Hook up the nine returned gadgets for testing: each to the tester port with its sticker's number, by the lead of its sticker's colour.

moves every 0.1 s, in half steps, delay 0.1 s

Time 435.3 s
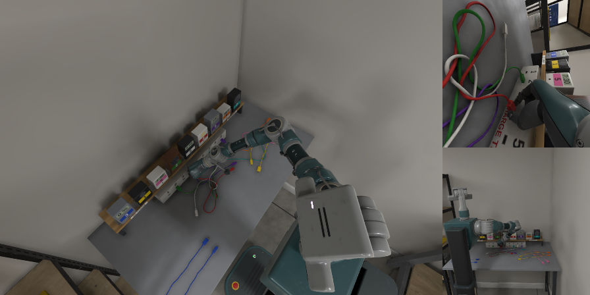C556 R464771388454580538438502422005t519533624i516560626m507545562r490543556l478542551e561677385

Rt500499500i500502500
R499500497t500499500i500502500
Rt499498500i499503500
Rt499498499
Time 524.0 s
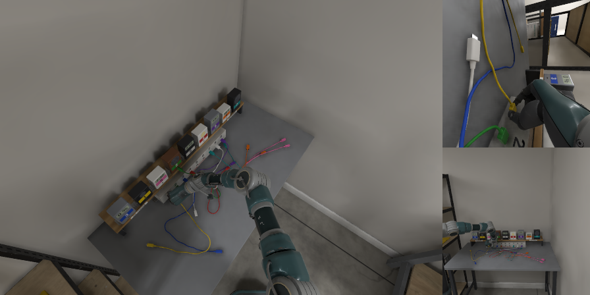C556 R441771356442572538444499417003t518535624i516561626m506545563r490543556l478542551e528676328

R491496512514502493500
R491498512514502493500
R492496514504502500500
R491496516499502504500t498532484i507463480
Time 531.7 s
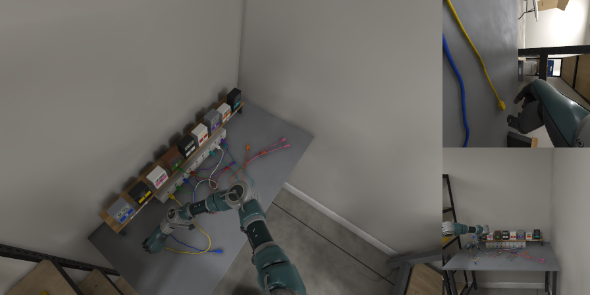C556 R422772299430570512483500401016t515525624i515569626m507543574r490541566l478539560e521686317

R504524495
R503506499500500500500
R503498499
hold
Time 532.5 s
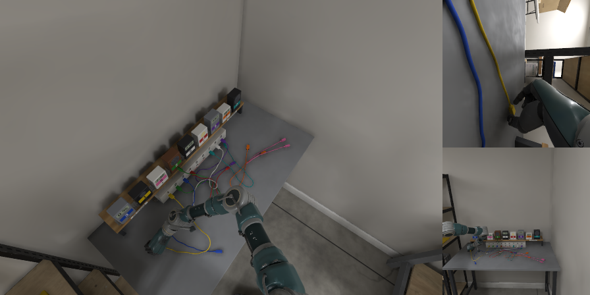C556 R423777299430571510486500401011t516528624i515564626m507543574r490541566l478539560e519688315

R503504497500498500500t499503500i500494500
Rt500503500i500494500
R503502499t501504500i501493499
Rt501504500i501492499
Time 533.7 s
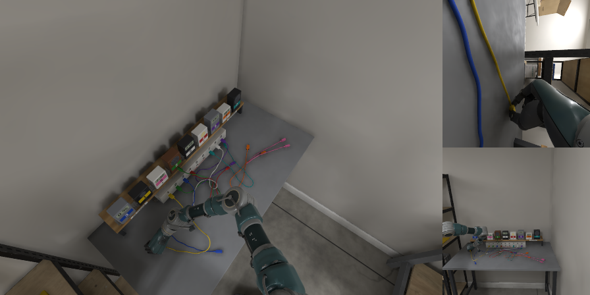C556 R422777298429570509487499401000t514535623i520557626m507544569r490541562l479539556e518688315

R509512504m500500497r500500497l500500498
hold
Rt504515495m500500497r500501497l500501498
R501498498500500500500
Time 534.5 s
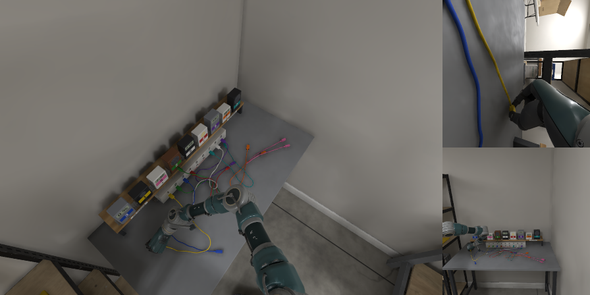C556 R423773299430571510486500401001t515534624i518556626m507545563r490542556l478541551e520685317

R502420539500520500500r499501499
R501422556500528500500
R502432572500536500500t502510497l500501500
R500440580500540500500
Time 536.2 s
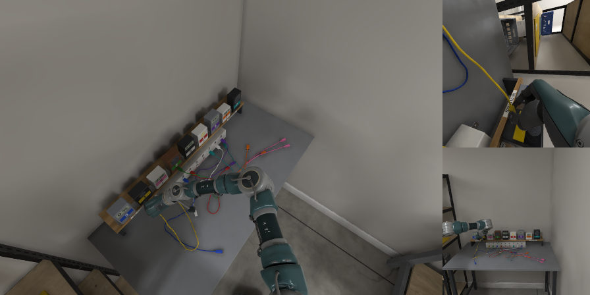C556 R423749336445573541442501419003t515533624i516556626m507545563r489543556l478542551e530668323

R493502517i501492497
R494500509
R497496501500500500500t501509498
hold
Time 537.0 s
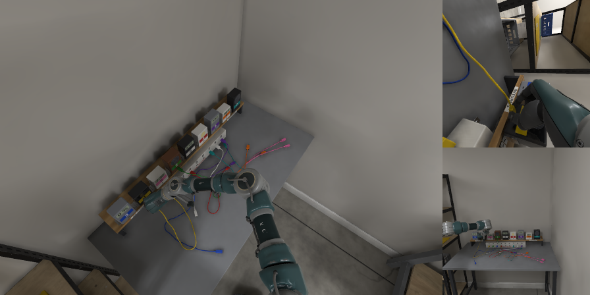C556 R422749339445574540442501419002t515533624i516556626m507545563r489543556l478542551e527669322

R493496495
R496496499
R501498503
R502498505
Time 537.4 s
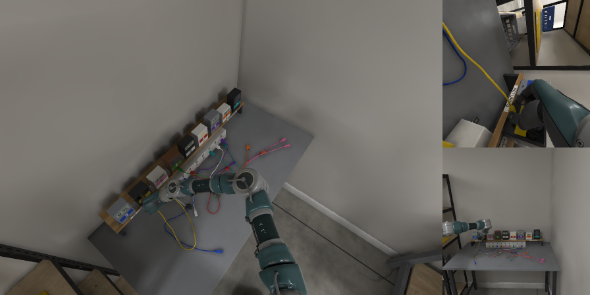C556 R421749339447574542439501421002t515533624i516556626m507545563r489543556l478542551e527669322

R504498506i502490497
R502500505t501512496i502488496
R499500502t501514496i502487495
R497498497t502516495i502485494
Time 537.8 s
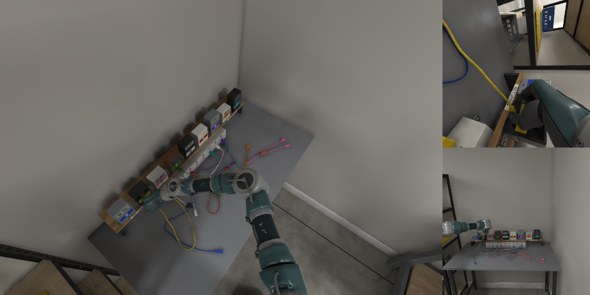C556 R421750340447574542439501421002t515533624i516556626m507545563r489543556l478542551e527669322

R495498496t502517494i503483493
R495498496t502519493i503482492
R498500499502500501500
R501498503
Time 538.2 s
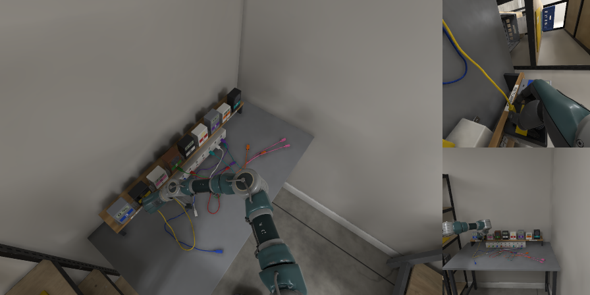C556 R420750339447573543439502421001t516534624i516556625m507545563r489543556l478542551e526669322

R502498505
R501498507
R500496506501500498500
R497494503
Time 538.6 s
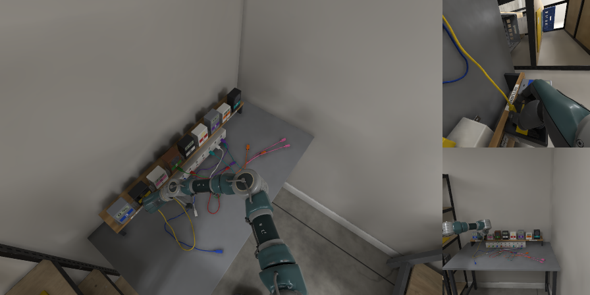C556 R421750340447574542439502421001t516534624i516556625m507545563r489543556l478542551e526670322

R495494502502500501500
hold
hold
hold
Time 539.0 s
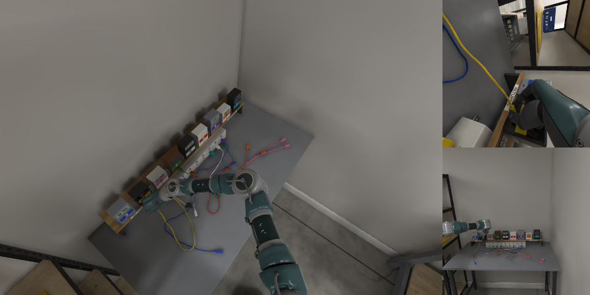C556 R420750340447573542440502420001t517534624i516556625m507545563r489543556l478542551e526669322

Rt500521492i504478490
R495496507503500499500t501530486i506470484
R494496509503498499500t502531485i506469483
R494494510499496502500i506468483
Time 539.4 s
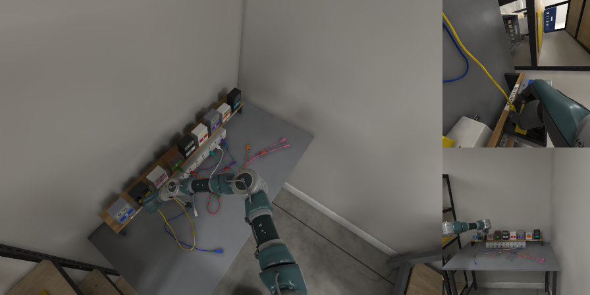C556 R420750340447574542440504420000t516535623i516556625m507545563r489543556l478542551e525669322

R495494513497496503500
R494498510505498498500
R493502508516498493500
R490496509516498493500
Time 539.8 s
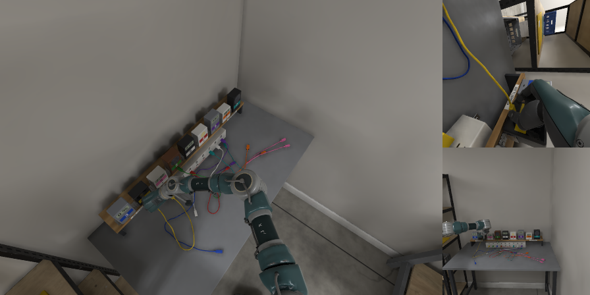C556 R420750341448574543443507418000t517536623i516557626m507545563r489543556l478542551e524669322

R491492512t501529487i506467482
R493496512493502506500
R494502515484502513500
R494500515489502511500
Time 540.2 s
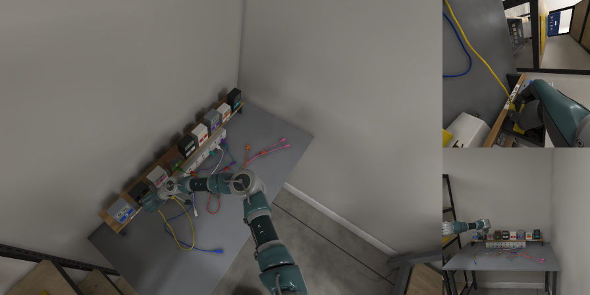C556 R420749341446574540444503417000t518536623i517557626m507545563r489543556l478542551e524670322

R491494512499502504500
R490494509510502496500
R489498511516502491500
R491498512510502497500
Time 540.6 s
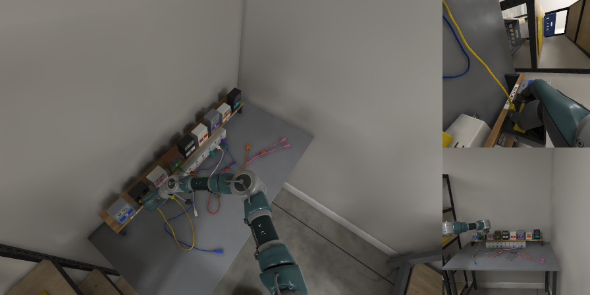C556 R420749341447574542444507417000t518536623i517557626m507545563r489543556l478542551e523669322

R490496513499502504500
R492498514t498529487
hold
hold
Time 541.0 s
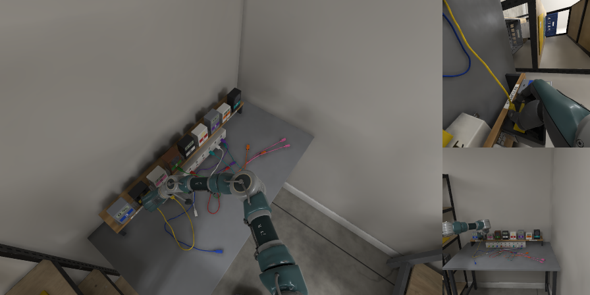C556 R420749341446574541444505417000t517536623i517557626m507545563r489543556l478542551e524670322

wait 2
R490498513
R490498515500504504500
R491500516495504507500t501529486
R491500516499502502500
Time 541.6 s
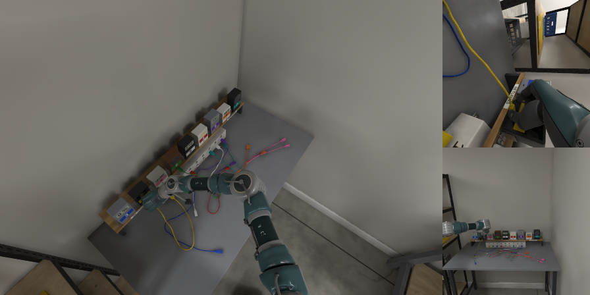C556 R420749342445574540443502418000t517536623i517557626m507545563r489543556l478542551e524671321

R490500509511502494500
R489496511
R492494514497502507500
R493496517494502509500
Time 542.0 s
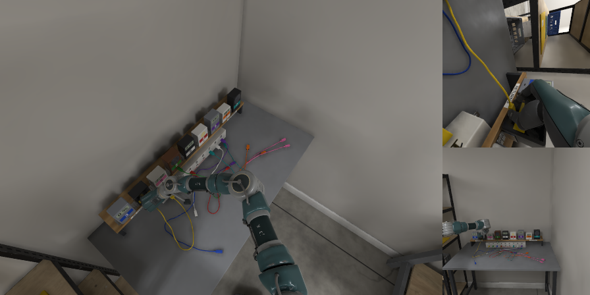C556 R419749342446574541444504417000t519536623i517557626m507545563r489543556l478542551e523670321

R492500514508502497500
R490500513517502490500
R490494513
R491496516501502503500
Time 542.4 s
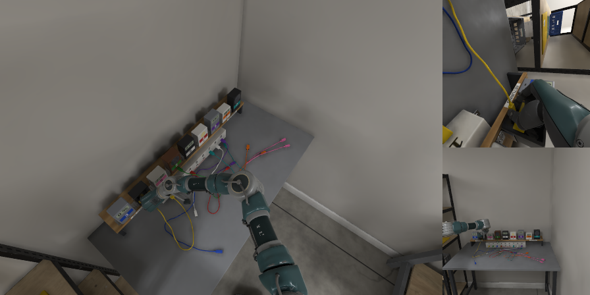C556 R419749342449574544444511418000t520536623i516557626m507545563r489543556l478542551e522669321

R493500517487504512500
R493500517488504513500
R491496516500502504500
R492496514507502499500
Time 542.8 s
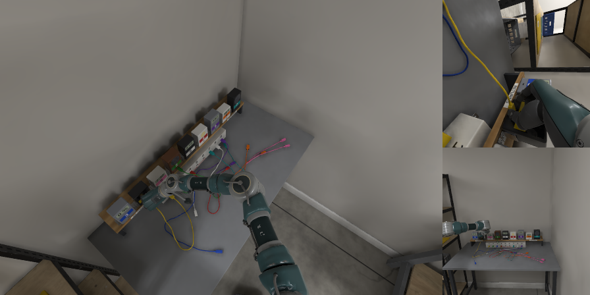C556 R419749342445574539444503417000t520537623i517558626m507545563r489543556l478542551e523671321

R491496516507504499500
R491498516
hold
hold
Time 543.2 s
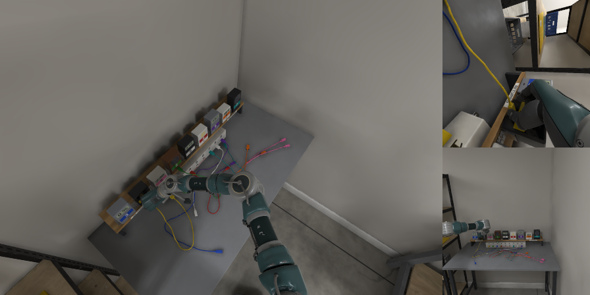C556 R419749342447574541444505417000t520537623i517558626m507545563r489543556l478542551e523671321

R490496513
R487496510
hold
R490496509
R494496504501504503500
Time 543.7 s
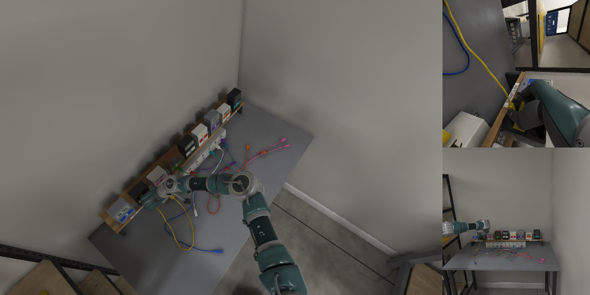C556 R419749342447574541443505418000t520536623i517557626m507545563r489543556l478542551e523670321

R501498498499504502500
R502498494499504502500
R504498491499504502500
Rt501529487
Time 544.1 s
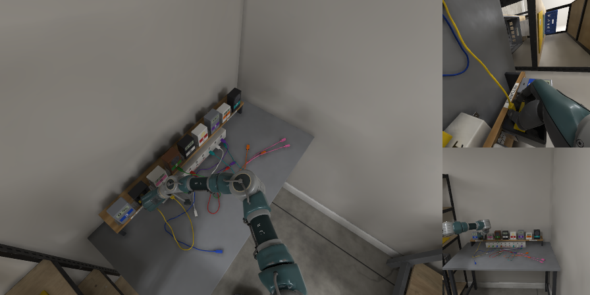C556 R419749342447574542442504419000t519536623i516557626m507545563r489543556l478542551e524670322

R503496493
Rt501527488i506470484
Rt502530485i507467482
Rt501524490i505475488
Rt500508497i501491497
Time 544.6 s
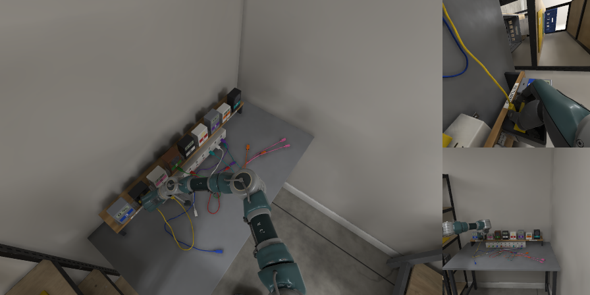C556 R419749341447574542441504419001t518535623i516557626m507545563r489543556l478542551e525670322

Rt500499500i500501500
Rt500499500i500501500
Rt500499500i500502500
Rt500499500i500502500
Rt500496500i500507500m500500502r500499501l500499501
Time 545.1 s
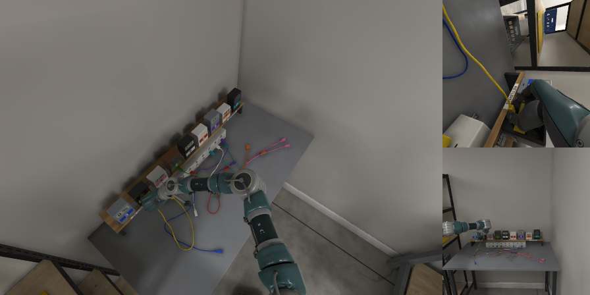C556 R419749341447574542441504419005t518531624i516559626m507545563r489543556l478542551e525669322

Rt498491500i499510500r500499502l501498504
Rm500499507r500500505
Rt498497500m500499504r500499504l501498505
R503496497m499499507r500499506l500500503
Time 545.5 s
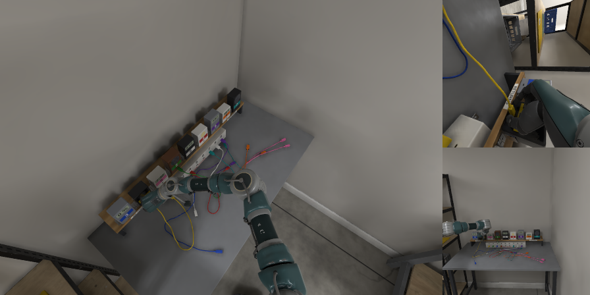C556 R419749341447574542441504419018t516523624i515569626m507544568r490542560l478540555e525670322

R513482488t499502500m499500505l500500503
R525466480500496500500m500500505r500499504
R547462469500480500500r500500502
R568474460500464500500r500500502l501500501
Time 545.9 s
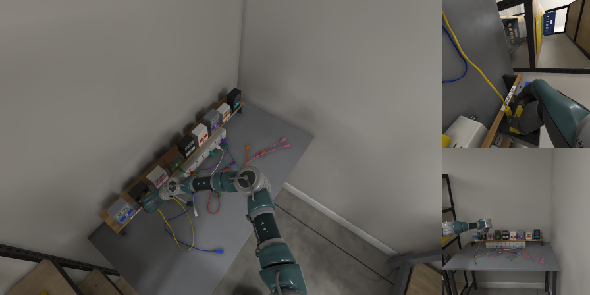C556 R424744337445574539446504416016t515525624i515569626m506543574r490540565l478540558e531666323

R583492454500448500500
R591506450499434502500
R591514450499428502500l500499501
R585518454499426502500
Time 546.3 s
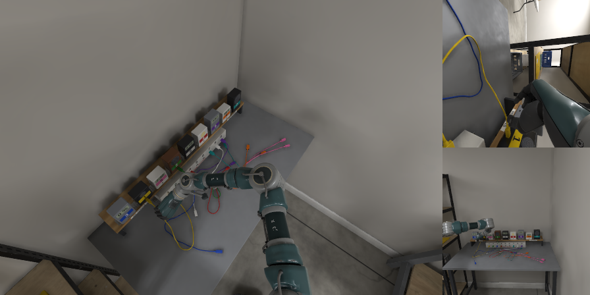C556 R442745326433573512487504401016t515525624i515569626m507543574r490540566l479540559e541664324

R576518461499426502500
R567518467498426499500
R555518470498426499500
R547518474500426500500
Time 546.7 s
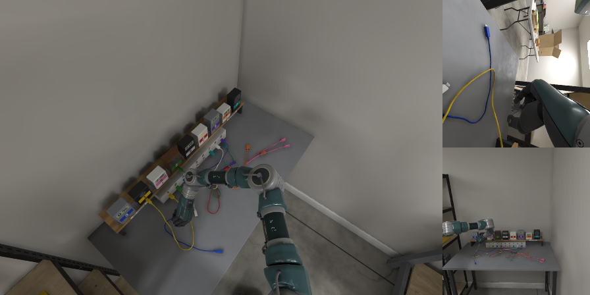C556 R456748318436573475539503408016t515525624i515569626m507543574r490540566l478539560e536667324

R541518478500426500500e433524490
R536516480498424499500e429524484
R532514480498424499500
R532518478501426498500
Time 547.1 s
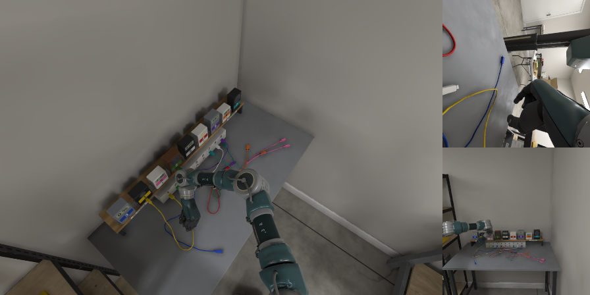C556 R465752313458572445581502441016t515525624i515569626m507543574r490540566l478539560e524672321

R533516477500426500500
R531516476500426500500
R531516476501426498500
R530516473501426498500
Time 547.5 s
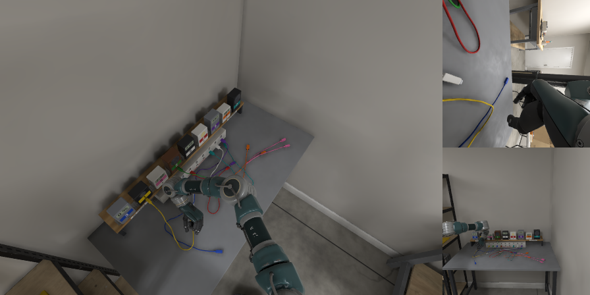C556 R473756308492572431600502491016t515525624i515569626m507543574r490540566l478539560e515675318

R531514471501426498500
R531514471500428500500
R533516472500428500500e471498491
R531516471501428498500
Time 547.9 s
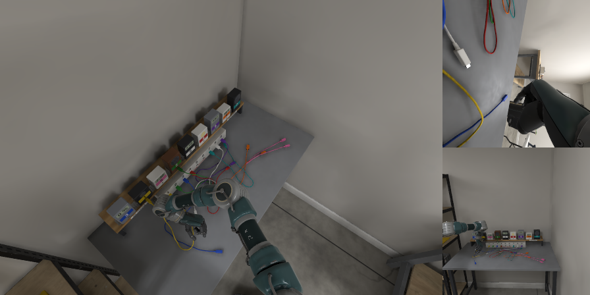C556 R481759302529571436590502544016t515525624i515569626m507543574r490540566l478539560e509675316

R532514470501428498500
R534516468501428498500
R534516468502428501500
R534516468502428501500
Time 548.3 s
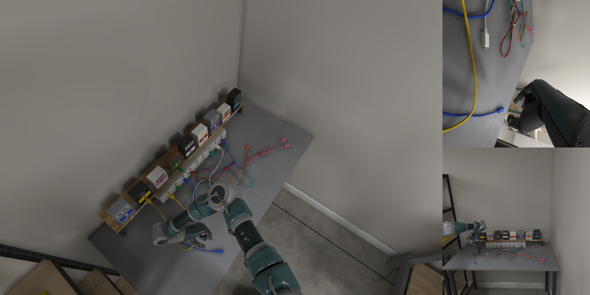C556 R489763297559571461555501584016t515525624i515569626m507543574r490540566l478539560e506675315

R534514468502432501500
R532512470501438498500
R525510475501452498500
R517508483500468500500
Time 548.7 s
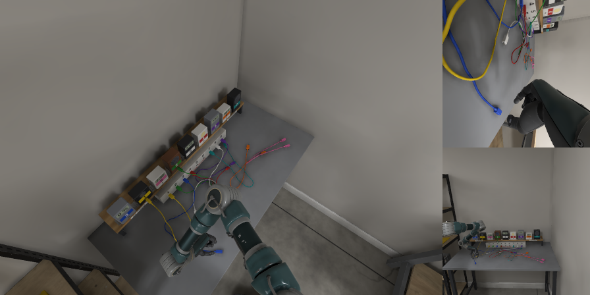C556 R495766293570571491513500599016t515525624i515569626m507543574r490540566l478539560e504676313

R510504491500484500500
R506500496500494500500
hold
hold
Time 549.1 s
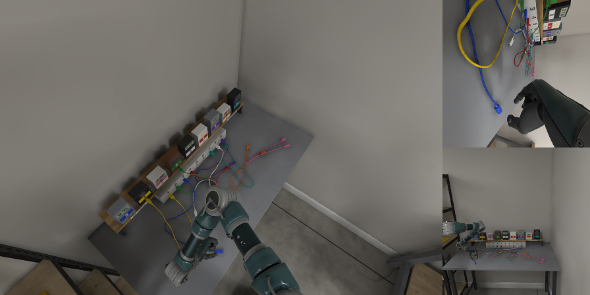C556 R496766292571571496505500600016t515525624i515569626m507543574r490540566l478539560e503677313

R505520493
R510540491
R510546491
R507540494
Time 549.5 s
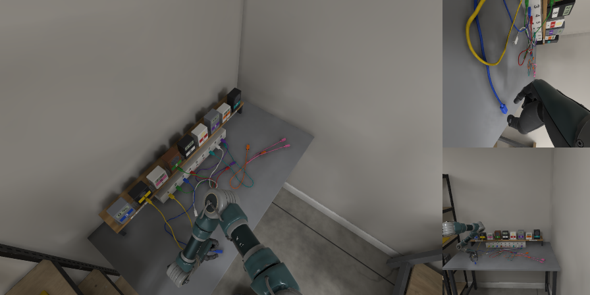C556 R498773291571571496505500600016t515525624i515569626m507543574r490540566l478539560e502681311

R504524495
hold
hold
R501498498
hold
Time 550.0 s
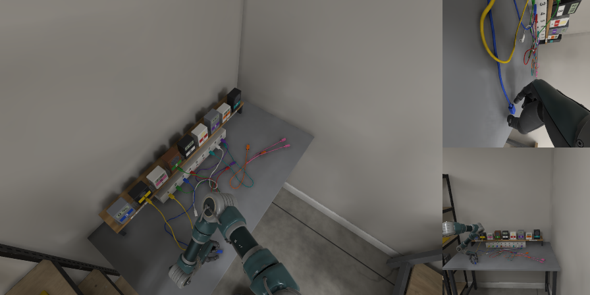C556 R498776291571571496505500600016t515525624i515569626m507543574r490540566l478539560e501682310

hold
R501500498
hold
R501500498
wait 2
Rt500501500i500495499
R501500498502498501500t499503500i500493499
R501502496502496501500i500494500
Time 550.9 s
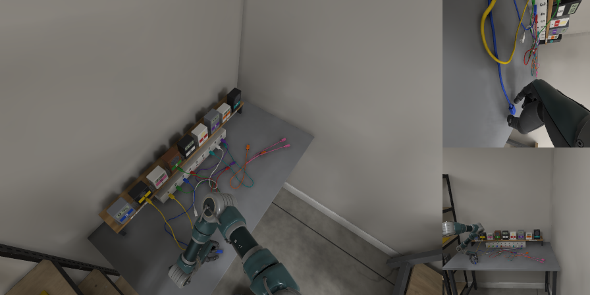C556 R498776291571571496505500600014t515526624i515567625m507543574r490540566l478539560e501683310

R501504496500496500500t500503500i501496500
R501504496t500503500i500496500
R503502499500498500500t500503500i500495500
Rt500503500
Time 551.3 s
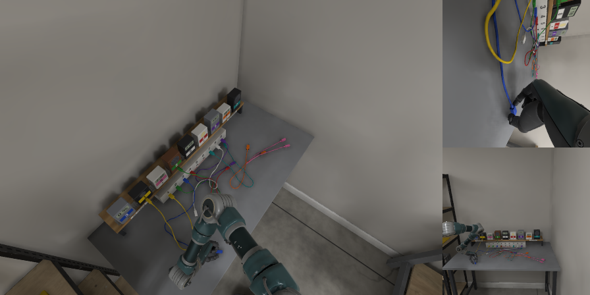C556 R498777291571571498503500600008t515529624i515562626m507543574r490540566l478539560e500683309

Rt500504501i501494500
Ri501493499
Rt500504500i501492499
Rt500506500i501491499
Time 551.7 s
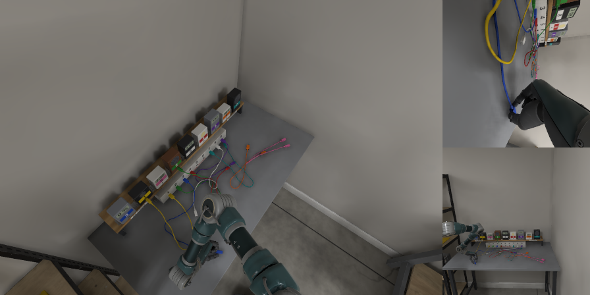C556 R498777291571571499502500600003t515533625i515559627m507543574r490540566l478539560e500683309

Rt501508498i502490497r500500499
Rt502514495i503484494m500500497r500500497l501501498
Rt502519492i504479490
R501502496i504479491m500500497r500500497l501501497
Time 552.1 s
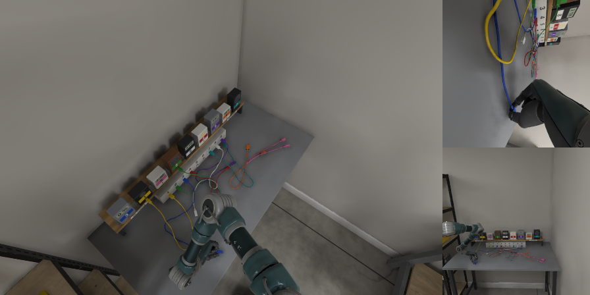C556 R498777291571571499502500600001t515535625i516558627m507543572r490540564l479539558e500683309

R501496498500500500500t502521492i504476490m500500497r500500497
R501482496t503522492i504474489m500500497l501500498
R498468495499506502500t504523492m500500497r500500497l500500498
R487454495500520500500t505516495i501481492m500500497l500500498
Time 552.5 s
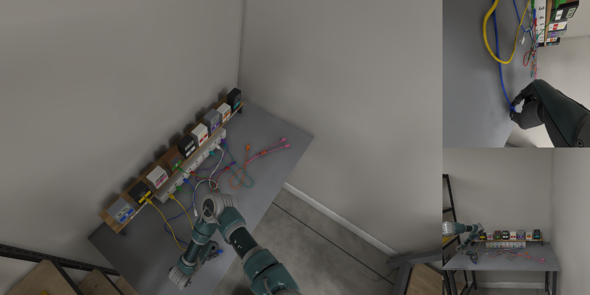C556 R498774291571571499502500600000t513535624i518556626m507543569r490540561l479540556e501681310

R475450492500536500500t505512497i500487496m500500497r500501497l500500498
R465458490500554500500i500487495m500500497r500501497l500501498
R460470488498564499500t505512496m500500497l500501498e491482501
R456480487498568499500t504513496m500501498r500501498l500501498e484484496
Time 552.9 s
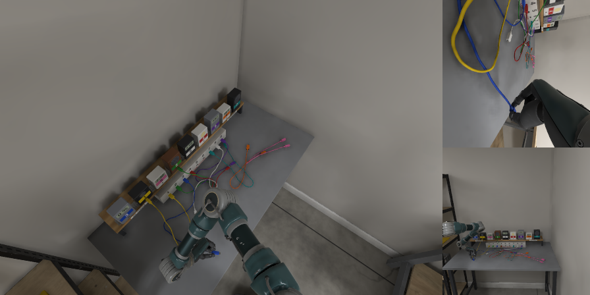C556 R491765289567571477533500594001t515534625i516557626m507544565r490541558l478541553e501677312

R455482484500568500500i502488496e491494496
R459484484500570500500t502515495i502487495m500501499r500501499l500501499e500500500
R461488484498570499500t502517494i502484494r500501499
R459490484498568499500t502513496i502487496
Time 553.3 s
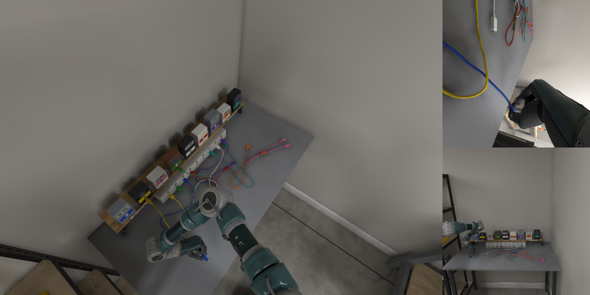C556 R481762284547571447575500566002t516534625i516557626m507545563r490542556l478542551e501676311

R460492482500568500500i502487496
R462494483500568500500
R462496483500568500500t502515495i503484494
R462500481497568501500t502517494i503482493
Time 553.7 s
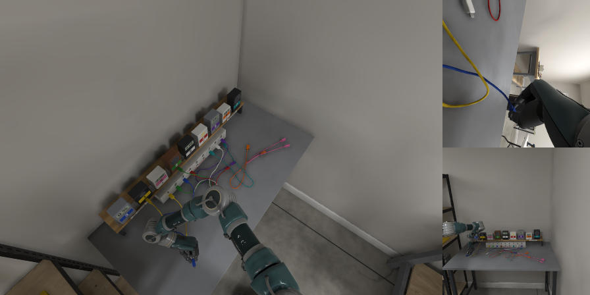C556 R470761281516571431598499522002t516534625i516557627m507545563r490543556l478542551e504678313

R461500478499570502500t502519493i503480492
R460498482500570500500t502522492i503478491
R458496487500568500500t503524491i505476490
R456494497499568502500t503525490i505475489
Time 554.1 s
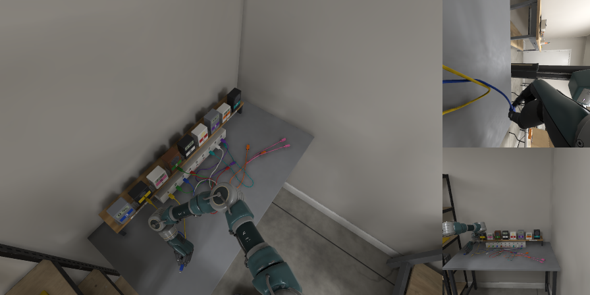C556 R460761277480571432596499471001t516534625i516556626m507545563r490543556l478542551e511679316

R452490507499568502500
R450486519499568502500
R446484528500568500500
R441480535500570500500
